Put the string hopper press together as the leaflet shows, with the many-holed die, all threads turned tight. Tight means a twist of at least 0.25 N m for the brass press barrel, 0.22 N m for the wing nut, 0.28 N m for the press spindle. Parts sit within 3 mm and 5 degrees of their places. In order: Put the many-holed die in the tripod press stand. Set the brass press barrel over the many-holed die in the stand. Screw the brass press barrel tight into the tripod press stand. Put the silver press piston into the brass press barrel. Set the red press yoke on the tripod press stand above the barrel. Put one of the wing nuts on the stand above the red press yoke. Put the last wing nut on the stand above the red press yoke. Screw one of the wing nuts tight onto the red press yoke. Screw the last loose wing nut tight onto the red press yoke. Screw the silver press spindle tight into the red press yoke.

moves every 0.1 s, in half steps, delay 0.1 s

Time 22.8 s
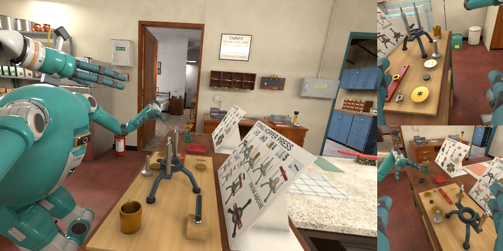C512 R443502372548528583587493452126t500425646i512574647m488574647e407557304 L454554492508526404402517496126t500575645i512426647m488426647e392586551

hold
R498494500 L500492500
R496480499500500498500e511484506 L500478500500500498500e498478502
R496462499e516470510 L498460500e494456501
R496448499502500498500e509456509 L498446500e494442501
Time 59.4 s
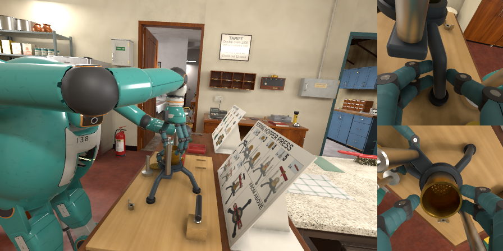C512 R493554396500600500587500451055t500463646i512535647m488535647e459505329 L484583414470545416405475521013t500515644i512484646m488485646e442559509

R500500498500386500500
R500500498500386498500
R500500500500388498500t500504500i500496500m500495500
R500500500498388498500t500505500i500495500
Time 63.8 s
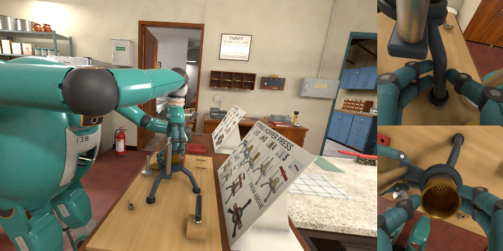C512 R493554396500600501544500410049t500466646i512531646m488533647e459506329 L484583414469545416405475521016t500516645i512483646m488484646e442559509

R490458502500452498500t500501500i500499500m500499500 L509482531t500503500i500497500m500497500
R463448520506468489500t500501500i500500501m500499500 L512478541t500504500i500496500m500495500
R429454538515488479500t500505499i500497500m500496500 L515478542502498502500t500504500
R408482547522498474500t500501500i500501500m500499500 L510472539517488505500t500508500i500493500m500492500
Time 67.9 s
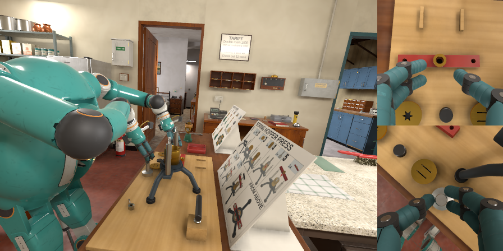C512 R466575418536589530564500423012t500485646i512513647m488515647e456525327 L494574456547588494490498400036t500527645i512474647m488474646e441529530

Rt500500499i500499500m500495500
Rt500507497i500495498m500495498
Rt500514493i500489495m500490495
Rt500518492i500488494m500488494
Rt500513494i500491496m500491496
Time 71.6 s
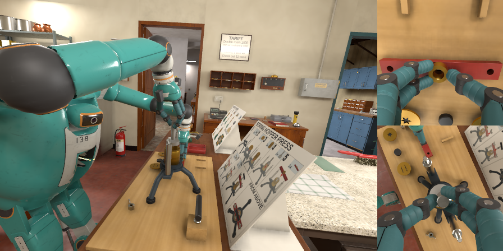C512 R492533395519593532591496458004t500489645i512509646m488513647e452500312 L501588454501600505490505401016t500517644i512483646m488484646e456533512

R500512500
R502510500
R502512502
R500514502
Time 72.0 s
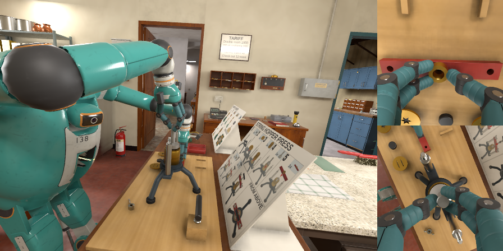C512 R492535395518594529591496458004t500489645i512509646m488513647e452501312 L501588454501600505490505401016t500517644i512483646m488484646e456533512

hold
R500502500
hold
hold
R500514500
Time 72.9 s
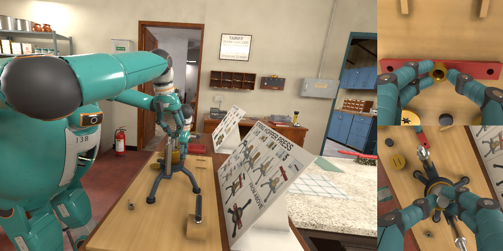C512 R492543395518594529591496459004t500489645i512509646m488512647e452506311 L501588454501600505490505401016t500517644i512483646m488484646e456533512

R502536500 L504490499
R502524500t500515493m500482492 L527462480
R500512500t500511495i500491496m500486494 L549430454
Rt500504498i500497499m500495498 L544412434i500516494e548448434
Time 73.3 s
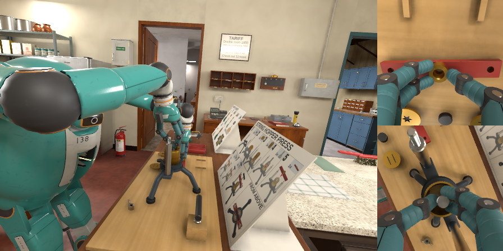C512 R492550396519594529591495459004t500489645i512509646m488512647e451509311 L503585453501600506491506401016t500517644i512483647m488485646e458531510

R500498498t500499500i500501500m500501500 L527412427500502500500e545438436
R500482500t500498500i500502500m500502500 L514412423e537426439
R498462498t500497500i500503500m500503500 L506412422e531418440
R494424489495500497500t500496500i500504500m500504500 L500410423e525416439
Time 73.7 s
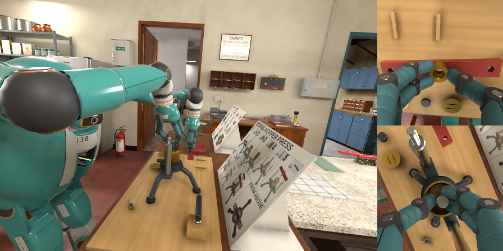C512 R492549395519594529591495459008t500487645i512510646m488514647e451508311 L510566437501600506490506401016t500517644i512483647m488485646e468518496

R489400471489502496500t500492500i500510500m500508500 L493416420498502500500e518424436
R479408443485502492500m500505500 L489414419e512422433
R470436414482502491500 L485414419e505428430
R463470392480504491500 L479418418e499430429
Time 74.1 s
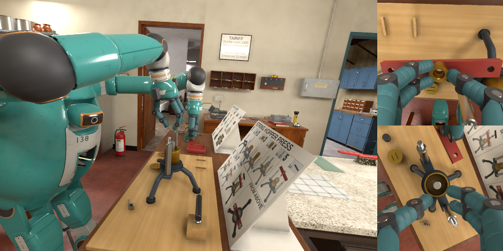C512 R490530389523595523590488458022t500480645i512518646m488520647e449496309 L509547420501600505489505401016t500517644i512483647m488485646e472500482

R462494385480504489500 L473422417e495434430
R460512385478504489500 L459430419500502500500e490440435
R460522387478504489500 L446444426e485446444
R460524389480504489500 L444468450e487464472
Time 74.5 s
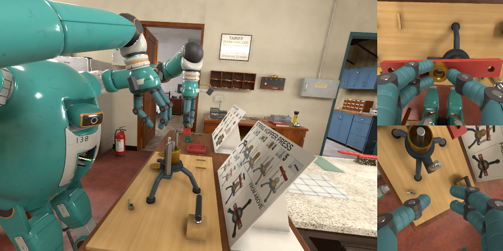C512 R481527364531595508587475458026t500478645i512521646m488521647e435492293 L502531402501600506488506401016t500517644i512483647m488485646e471486466

R460528387480504491500 L450500476e497490496
R462528389482502491500 L470510493
R465524392485502492500 L492500499498500500500
R470514410487502494500
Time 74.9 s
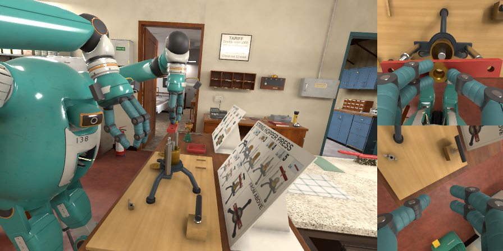C512 R473533338539592493584462461026t500478645i512521646m488521647e412491278 L492528395501600506488506401016t500517644i512483647m488485646e469482463

R476508435491502497500 L500498500
R489504467
hold
R502500500500500500500
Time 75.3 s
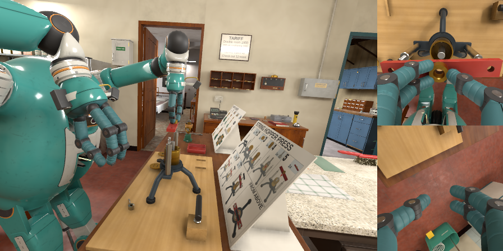C512 R468535323541590487582457463026t500478645i512521646m488521647e395486274 L492528395501600505488505401016t500517644i512483647m488485646e469482463

hold
hold
L498504498502506500500
L497512496504512499500
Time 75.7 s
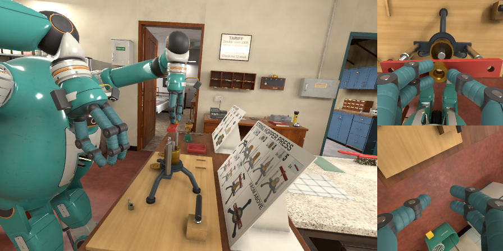C512 R468535323541590487582457463026t500478645i512521646m488521647e394486274 L492528395501600505488505401016t500517644i512483647m488485646e469482463

L500516498
L500514500500504498500
L500510500
L500508500500500500500i500516493m500510496
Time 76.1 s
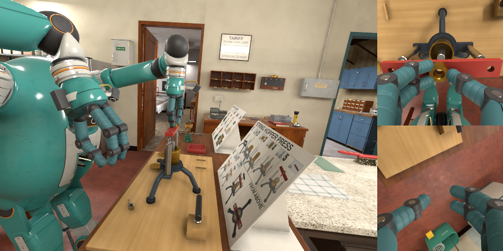C512 R468535323541590487582457463026t500478645i512521646m488521647e395486274 L492531394503600506482506402016t500517644i512483647m488485646e470484463

L500510500
L500512500
L498508500
hold
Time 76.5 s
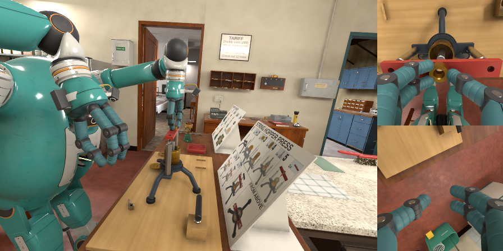C512 R468535323541590487582457463026t500478645i512521646m488521647e395486274 L492533394502600506482506402016t500517644i512484647m488485646e470485463

hold
hold
R497518517498492502500 L502504500500500502500
R495538535495482507500 L502512500
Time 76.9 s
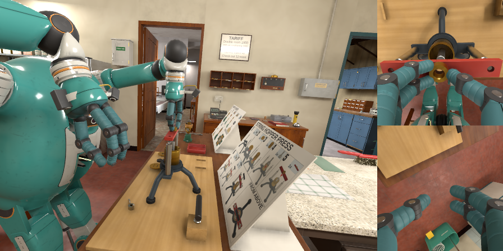C512 R467536325541590488583457465026t500478645i512521646m488521647e396487274 L492534394502600506482506402016t500517644i512484646m488485646e470485463

R495556556490464514500 L500516500500502502500
R493570570487448520500 L500514500
R493572572485440523500e582544519 L500508500
R495570570487436522500 L500506500t500488495i500512495m500507497
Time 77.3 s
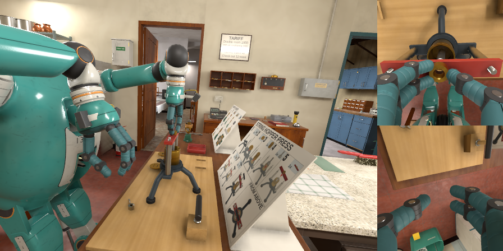C512 R466551339532595492595468500026t500478645i512521646m488521647e412496277 L492538394501600506481506402016t500517644i512484646m488485646e471487463

R495566568491434520500 L500500500t500496498i500504498m500503499
R493570568493434519500 L500494500t500501500i500499500m500499500
R493572570495436517500 L500480500t500502500i500498500m500498500
R493572572496442515500 L499462506498496500500i500499500m500499500
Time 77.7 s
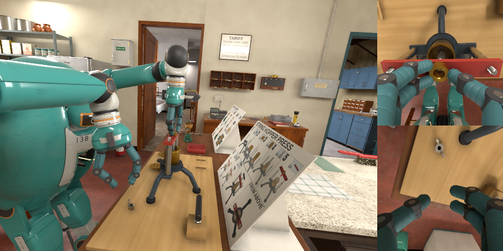C512 R465566354519598499586484548026t500478645i512521646m488521647e427508285 L492536394501600506481506402019t500519644i512482647m488484646e470486463

R493560560500456510500 L498448539499480496500t500502500i500497500m500497500
R495544543501472506500 L494448576499462492500m500497500
R498522525500488502500 L490476603496448490500t500502501
L490512617496440490500m500498501
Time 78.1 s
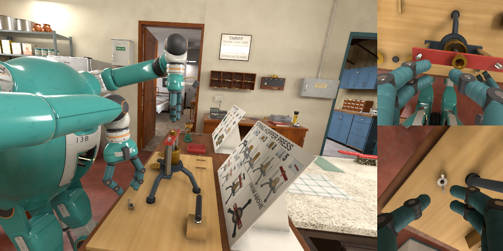C512 R464576364513599502573489567026t500478645i512521646m488521647e435516291 L491527409505600505507504400023t500521645i512479647m488481646e468481478

R500500500500500500500 L490538619496432488500
L490546615494426487500t500501500
L490554613492422487500m500499500
L491560611490420487500
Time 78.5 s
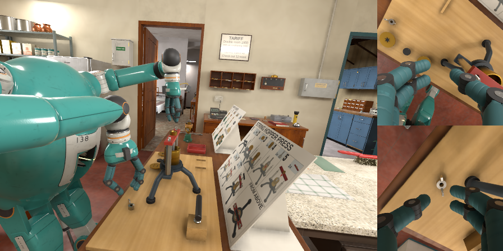C512 R464577364513599502573489567026t500478645i512521646m488521647e435516291 L490535431512599504552497414025t500522645i512479647m488479647e464483499

L491564607488420488500
L490568603486422486500
L491574599486426486500e432520582
L491580595484430488500e430520572
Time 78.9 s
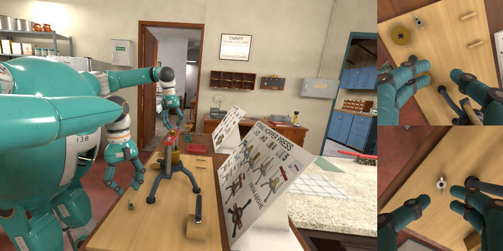C512 R464577364513599502573489567026t500478645i512521646m488521647e435516291 L489550455521598503590482459026t500522645i512479647m488479647e451488521

L493588586484436490500e437524561
L493594574487446492500
L496582549489462494500
L496562525493476495500
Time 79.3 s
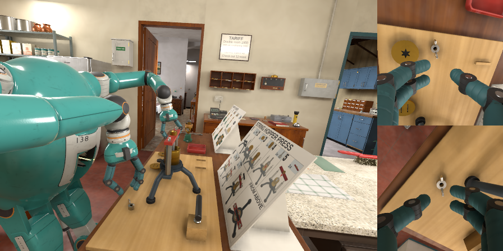C512 R464576364513599502573489567026t500478645i512521646m488521647e435516291 L487571473527596502596473507026t500522645i512479647m488479647e436495536

L500532510497488496500
L500510502
hold
hold
L506510499500500512500
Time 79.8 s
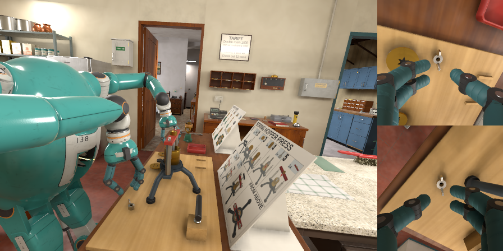C512 R464576364513599502573489567026t500478645i512521646m488521647e435516291 L487576474528596502595472512026t500522645i512479647m488479647e436497536

L514522500498500523500
L518528499496500529500
L516532499497500531500
L516532498498500529500
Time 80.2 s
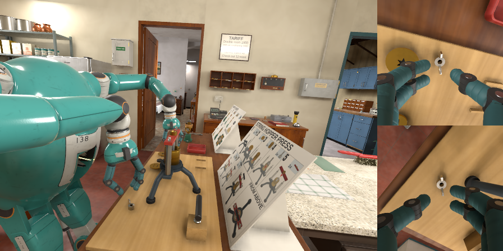C512 R464577364513599502573489567026t500478645i512521646m488521647e435516291 L490581474511599500599489513026t500522645i512479647m488479647e443501532

L512534498498500525500
L508534499498500514500
L504530501499500506500t500497500i500504500m500504500
L502522500500500502500t500496500i500505500m500505500
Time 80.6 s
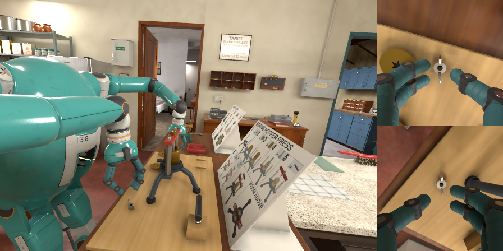C512 R464577364513599502573489567026t500478645i512521646m488521647e435516291 L492588474495600499599505513026t500522645i512479647m488479647e447506528

L500516500i500505500m500505500e505500495
Lt500496500i500505500m500505500
Lt500496501i500505500m500505500
Li500505500m500505500
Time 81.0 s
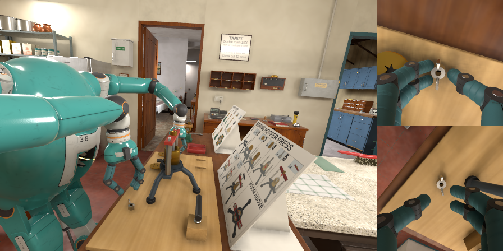C512 R464576364513599502573489567026t500478645i512521646m488521647e435516291 L492590474495600500599505513016t500518645i512485647m488485647e448506528

Lt500496500i500505500m500505500
L496506501i500501500m500505500
Lt500499500m500506500
Lt500495498i500505498m500503498
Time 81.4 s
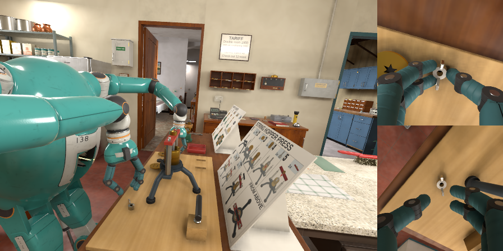C512 R463577364513599502573489567026t500478645i512521646m488521647e435516291 L492590474496600500599504513012t500517646i512487647m488489647e448506528

Lt500488495i500511496m500508496
R502502502 Lt500480491i500515493m500512493
R506514501501500506500 L496498501t500479491i500515494m500513494
R509530503502500510500 L495484497i500514494
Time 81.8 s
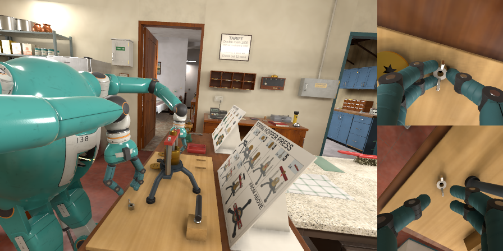C512 R464577364513599502573489567026t500478645i512521646m488521647e435516291 L492590474496600500599504513009t500516645i512490646m488491646e448506528

R509538503502500512500 L500444476t500483492i500512495m500511495
R508542501502500510500 L502408451t500487495i500510496m500509497
R506542499501500506500 L502398433500502500500m500509496
R502538502t500503500i500496500m500495499 L500404423t500486494i500511496m500510496
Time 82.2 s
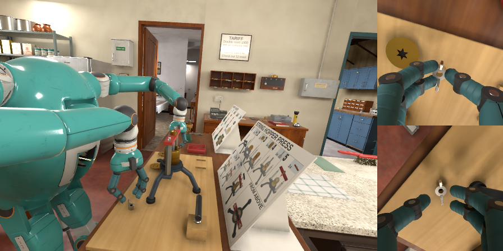C512 R465586365504600503574494567026t500478645i512521646m488521647e436522293 L492576467496600499599504513008t500515645i512489647m488490646e451500525

R500528502t500504500 L501408417500502502500t500487495i500510496
R500518500i500495500m500495500 L503410415500504500500
R500508500t500504500i500495500m500496500 L502414411e537462438
Rt500504500i500495500m500496500 L502416411500502500500e536460432
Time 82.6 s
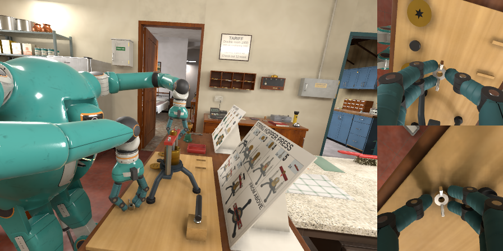C512 R466591365504600503574495567018t500482645i512517646m488517646e436524294 L492558451496600500599504510009t500515645i512489647m488490646e457495516

Ri500495500m500495500 L502416409e535462426
R500504500500500502500t500504500i500495500m500495500 L501420407500502502500e532464420
R500502500t500499500i500495500m500501500 L503420404500502500500
Rt500503499i500498499m500497499 L503426406
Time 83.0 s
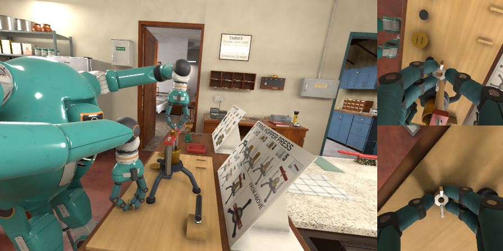C512 R466591365503600503574495567012t500484645i512512647m488513647e436524294 L492537428495600500599505509009t500515645i512489647m488490646e465484495

Rt500510496i500493497m500492497 L502448421498502500500
Rt500517492i500489494m500486494 L501472443
Rt500519492i500487494m500485494 L502488471
L501496492
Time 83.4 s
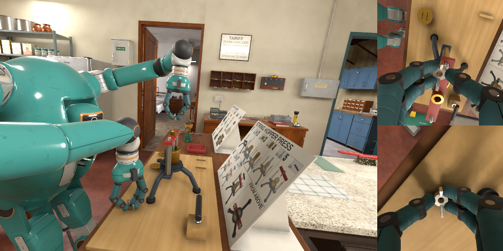C512 R465591365503600503574495567009t500486645i512510646m488512646e436524294 L491528413495600500600505508009t500515645i512489647m488490646e467480484

Ri500489496m500485494
hold
L502502502
L506510501
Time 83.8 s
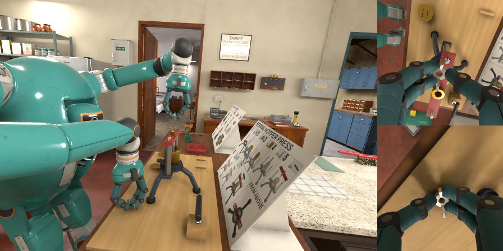C512 R465591365503600504574495567007t500487644i512509646m488513646e436524294 L492527412495600500600505508009t500515645i512489647m488490646e468480483

L511516502502500500500
L512520502
L510520500502500500500
L507520503
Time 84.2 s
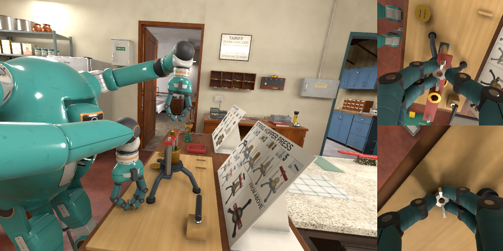C512 R465591365503600504574495567007t500487644i512509646m488513646e436524294 L494531413495600501600505508009t500515645i512489647m488490646e468482482

L503516504
L500512502
L500510500
L500510498
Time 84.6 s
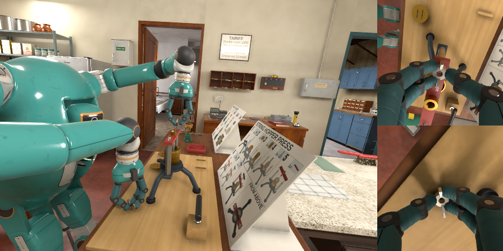C512 R465591365503600504574495567007t500487644i512509646m488513646e436524294 L494534413496600501600504508009t500515645i512489647m488490646e469483482

L499510496
L500508498
L500508500
hold
